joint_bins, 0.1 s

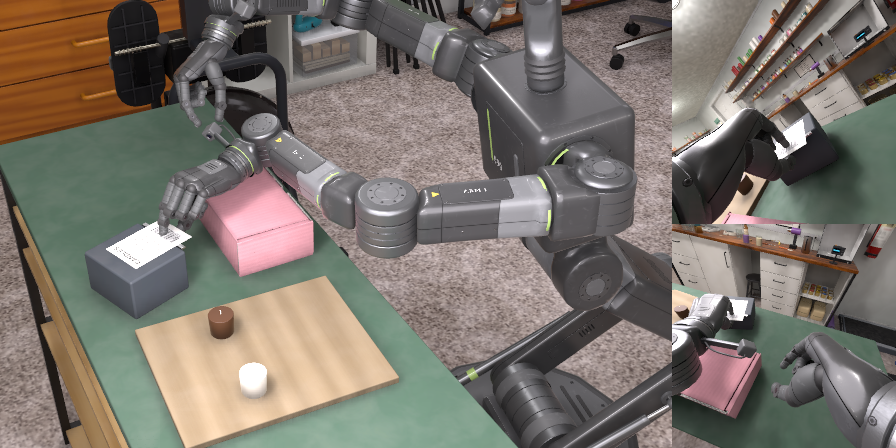R joints 117 58 -90 85 110 -61 24, 595 -249 143, -9 46 -88, 98 20 0, 14, tips 15 27 125, 15 67 126, 6 44 75, -10 40 66, -21 39 59. L joints 98 -6 -88 62 11 -101 92, 698 -11 78, 53 34 -77, -66 -41 -63, 5, tips 15 -32 124, 16 -61 126, 6 -43 74, -10 -40 66, -21 -39 60. Torso joints 169. Base. Camera 776 1285 988, -22 -79 -58, -96 27 0

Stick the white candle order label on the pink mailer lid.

128 128 128 128 128 128 128 36 128 128 128 128 128 128 128 128 128 128 128 128 128 128 128 128 128 128 128 128 128 128 4 128 127 128 128 128 128 128 128 128 128 128 128 128 128 128 128 128 128 128
